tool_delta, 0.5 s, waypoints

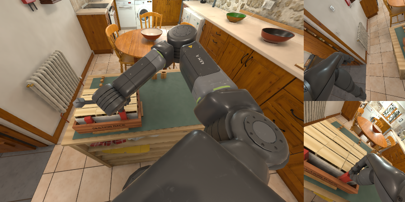R -150 427 303, -3 100 1, -12 -2 99, 0, tips 15 41 125, 24 50 126, 6 51 125, -10 41 66, -21 39 59. L -624 74 29, 1 100 0, 61 0 -79, 96, tips 15 12 123, 21 -106 124, 4 -106 125, -13 -107 122, -28 -104 102. Base. Head -38 50. Camera 604, 0 77 64, 100 0 0

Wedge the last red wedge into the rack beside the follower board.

R496500540501499500500t503520491i497490496m499492496r500500495l501501495 L501499500500500500500 B500500500 E499500
